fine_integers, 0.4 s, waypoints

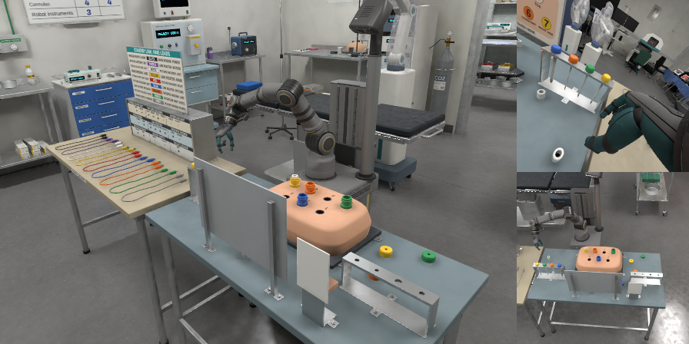R 337 -309 174, 4 27 -96, 99 -15 0, 24, tips 13 14 104, 13 65 105, 5 36 62. Base. Camera 1272 984 757, -60 -69 -40, -74 67 -4
33660,-30864,17358,-22382,-19149,-3107,2434,1315,1365,10443,1251,6502,10499,550,3616,6182,0,0,0

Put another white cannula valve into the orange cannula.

31852,-27333,5319,-19160,-24901,-69,2456,1323,1351,10444,1255,6509,10497,551,3617,6194,-5,-19,0
